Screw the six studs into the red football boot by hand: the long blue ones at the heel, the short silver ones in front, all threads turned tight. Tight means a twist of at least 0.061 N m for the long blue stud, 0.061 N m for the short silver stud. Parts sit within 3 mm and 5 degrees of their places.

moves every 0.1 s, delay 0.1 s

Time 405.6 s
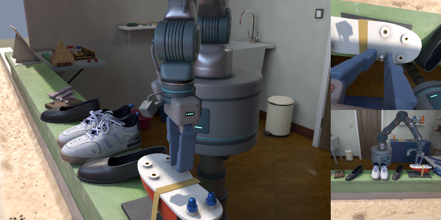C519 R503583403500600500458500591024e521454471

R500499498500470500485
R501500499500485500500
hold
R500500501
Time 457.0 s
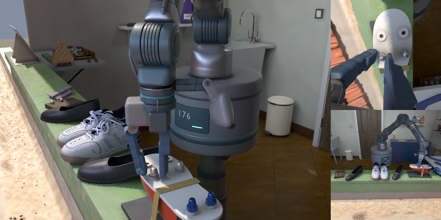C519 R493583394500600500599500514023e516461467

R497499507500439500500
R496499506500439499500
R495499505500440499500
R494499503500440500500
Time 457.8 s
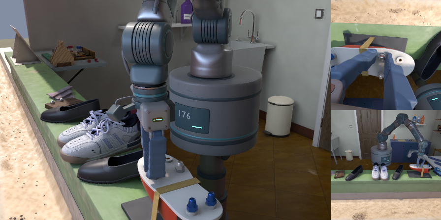C519 R490583396500600500465500594023e514460468

R499499498500470500486
R501500499500485500500
R501500500
hold
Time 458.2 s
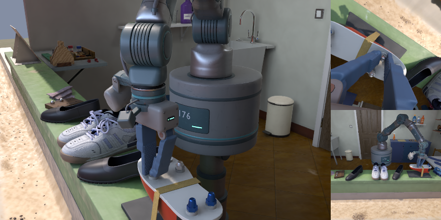C519 R489583395500600501432500573013e514461467

R500500501
R500500501499501500496
hold
hold
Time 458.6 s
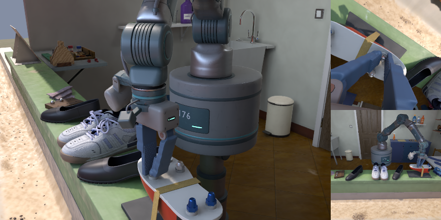C519 R489583395500600501433499574012e514462467

hold
R501500502499512500500
R501500502499526500500
R502500502499542500500
R503500502499553500500
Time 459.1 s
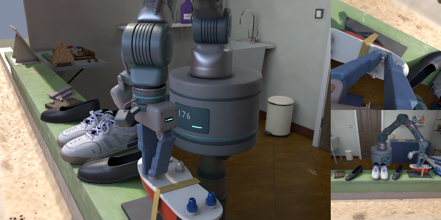C519 R490583395500600501453499588012e514461467

R504500502499559500500
R504500501500561500500
R504500500500561500500
R503500499499560501500
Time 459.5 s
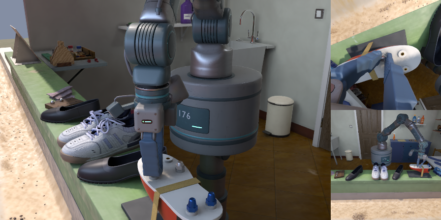C519 R491583396500600501524499597012e515461467

R503500498499560501500
R502500498499560501500
R501500497499560501500
R501500497499560501500
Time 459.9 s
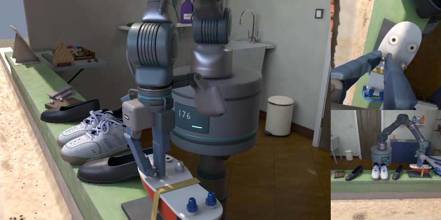C519 R492583395500600501590499544012e515461467

R500500497499561501500
R499500497499561501500
R498500497500560501500
R497500498500560501500
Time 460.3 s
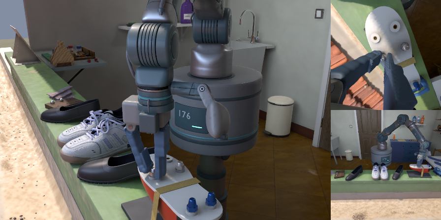C519 R492583393501600500591500459012e515462466

R496500498500560501500
R496500499500560502500
R496500500500560502500
R496500501500560501500
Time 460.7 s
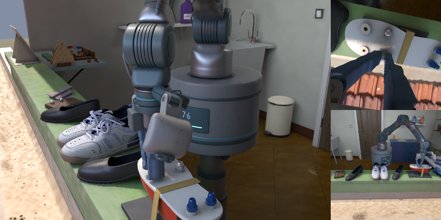C519 R491583392501600500527500404012e515463466

R496500502500560501500
R496500503501561501500
R496500504501561501500
R497500504501558501500
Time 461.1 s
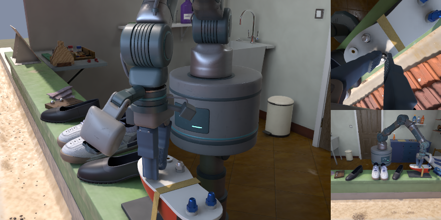C519 R490583392501600499444500417012e514463466

R498500504501548500500
R499500504501535500512
R499500503501519500500
R500500502501507500500
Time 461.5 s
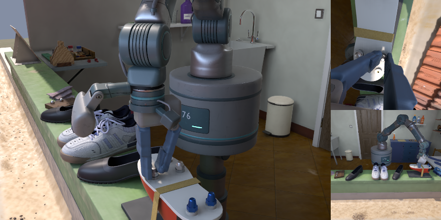C519 R489583393500600499403500476012e514462466

hold
R500500501500499500500
R498499501500492500500
R497499499500482500500
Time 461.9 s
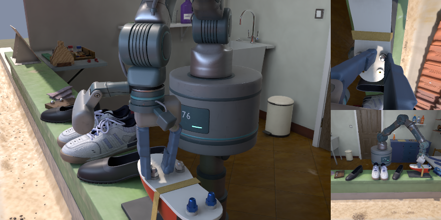C519 R489583393500600500403500478024e514463466

R499498498500464500500
R502498497500448499500
R504497497500440499500
R505498498499439499500
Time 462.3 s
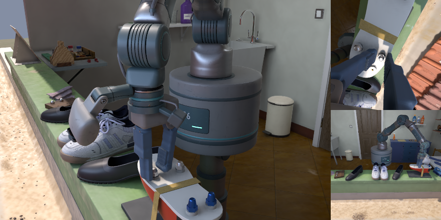C519 R489583392500600500425500434024e513464466

R505498500499439499500
R505498501499440500500
R505498502499440500500
R506498503500439499500
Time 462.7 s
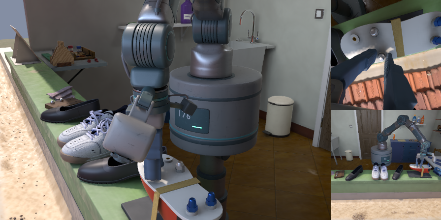C519 R491583391500600500504500400024e515464465

R505499505500439499500
R504499506500439499500
R503499507500439499500
R502498507500439499500
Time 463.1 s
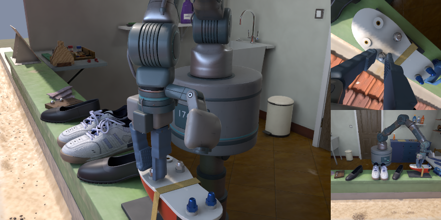C519 R493583392500600500580500440024e516462466

R501498507500439499500
R499498507500440499500
R498499507500440500500
R497499507500439500500
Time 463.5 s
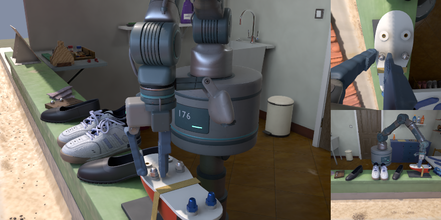C519 R493583394500600500597500525024e516461467

R496498506500439499500
R495498505500439499500
R494499504500439500500
R494499502500439500500
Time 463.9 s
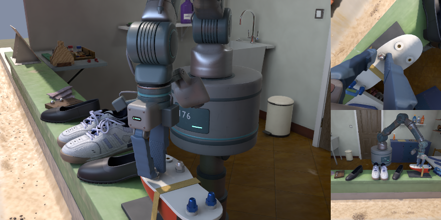C519 R492582396501600500541500591024e515460468

R494499501500440500500
R495499500500442500500
R497499499500454500500
R500499497500470500485
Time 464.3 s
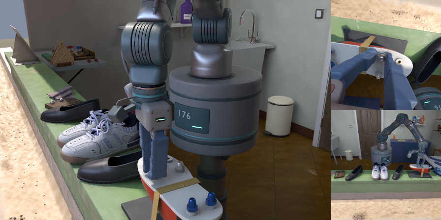C519 R489583396500600500456500590024e514461468

R501500498500485500500
hold
R500500501
R500500501
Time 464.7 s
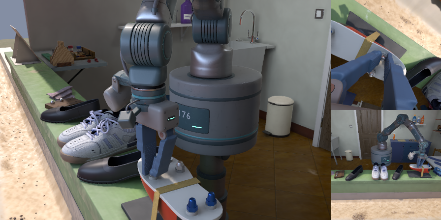C519 R489583395500600501432499573012e514462467

hold
R500500501499501500496
hold
hold
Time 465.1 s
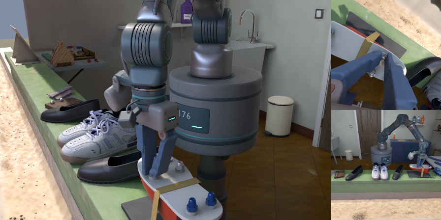C519 R489583395500600501432499574012e514462467

R500500501499511500500
R501500502499525500500
R502500502499539500500
R503500502499549500500
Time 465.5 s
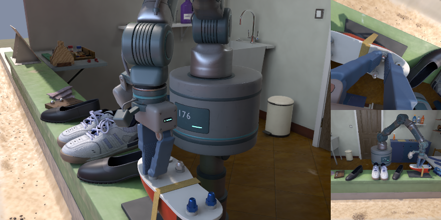C519 R490583395500600501451499587012e514462467

R503500502499555500500
R504500501499556501500
R504500500499556501500
R503500500499556500500
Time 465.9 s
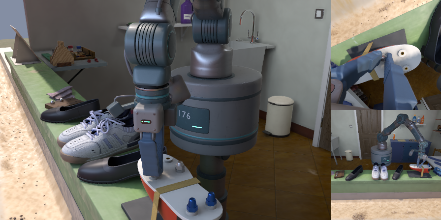C519 R491583396500600501527500596012e515461467

R503500499499556500500
R502500498500556500500
R502500498499556501500
R501500497499556501500
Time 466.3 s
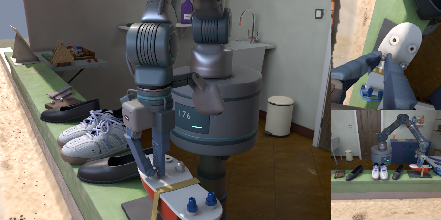C519 R492583395501600501592499538012e515462467

R501500497499556501500
R500500497500556501500
R499500497500555501500
R498500497500555501500
